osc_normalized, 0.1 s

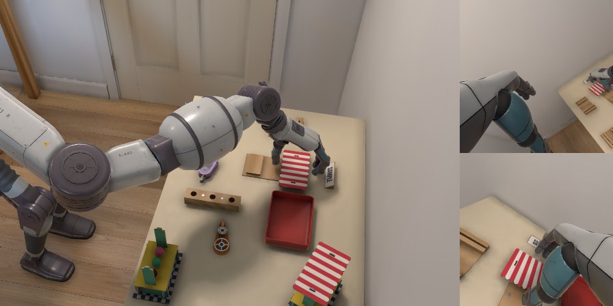R 913 10 840, 0 0 -100, 100 7 0, 87, tips 21 4 154, 30 111 154, 5 111 154. L 706 332 1263, 0 0 -100, -100 0 0, 119, tips 22 14 152, 30 -130 154, 6 -130 154. Base. Camera 940 -887 1885, -15 64 -76, 97 25 2

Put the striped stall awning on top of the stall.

[0.002, 0.001, -0.026, 0.000, 0.000, 0.000, -0.46, 0.000, 0.000, 0.000, 0.000, 0.000, 0.000, 0.000, 0.000, 0.000, 0.000, 0.000, 0.000, 0.000, 0.000, 0.000, -1.00, 0.000, 0.000, 0.000, 0.000, 0.000, 0.000, 0.000, 0.000, 0.000, 0.000, 0.000, 0.000]
